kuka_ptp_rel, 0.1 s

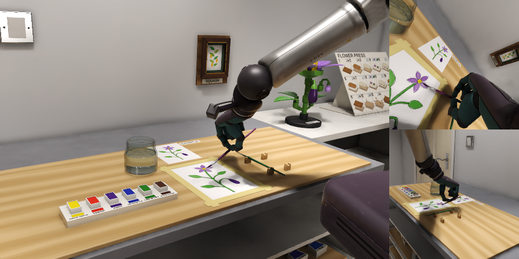R joints 17 54 60 111 68 -54 -98, 534 189 46, 11 -26 -96, 94 33 2, 0, tips 17 37 106, 19 53 109, 7 44 65, -10 42 58, -21 40 53. Torso joints 697. Base. Camera -306 469 359, 94 -20 -28, -19 -98 4

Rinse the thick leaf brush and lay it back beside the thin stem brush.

PTP_REL {A1 0.00, A2 -0.07, A3 -0.04, A4 0.02, A5 0.03, A6 0.06, A7 0.01}
GRIP(0.5)
